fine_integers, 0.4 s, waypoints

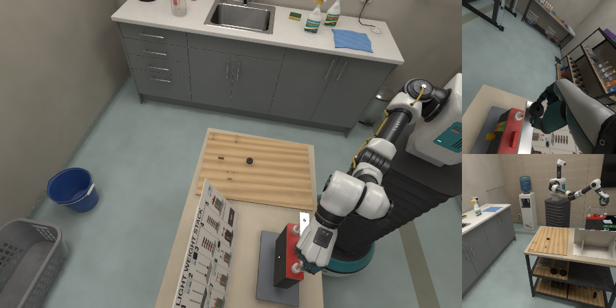R 695 -254 384, 0 0 -100, 98 17 0, 18, tips 14 23 125, 15 69 125, 6 45 63, -10 43 56, -22 42 51. Base. Camera 971 -377 1048, -53 -29 -80, -56 83 7
69528,-25415,38442,20192,24063,-17,1845,1417,2338,12451,1473,6865,12503,630,4500,6274,-986,4316,5606,-2188,4185,5067,0,0,0

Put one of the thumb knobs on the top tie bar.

69557,-25298,37880,20195,24055,-14,298,1516,3540,12225,1632,5715,12237,630,4502,6265,-996,4338,5602,-2153,4188,5057,14,6,-1
